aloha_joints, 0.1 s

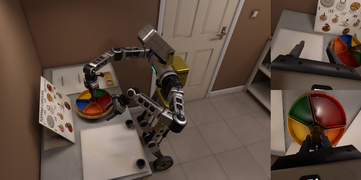R joints 98 -3 -89 43 -85 97 -164, 556 0 156, 0 -2 -100, -50 87 -1, 36. L joints 101 73 -83 122 -111 71 49, 495 283 238, 72 -5 -69, -8 -100 0, 76. Torso joints 417. Base. Camera 579 1116 1188, -21 -71 -68, -97 26 3
[1.761, 1.266, -1.445, 2.135, -1.944, 1.244, 0.852, 0.69, 1.710, -0.048, -1.556, 0.748, -1.492, 1.693, -2.862, 0.33, 0.417, 0.000, 0.000, 0.000]

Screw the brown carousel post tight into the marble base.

[1.761, 1.266, -1.445, 2.135, -1.944, 1.244, 0.852, 0.69, 1.710, -0.048, -1.555, 0.750, -1.493, 1.693, -2.894, 0.33, 0.417, 0.000, 0.000, 0.000]
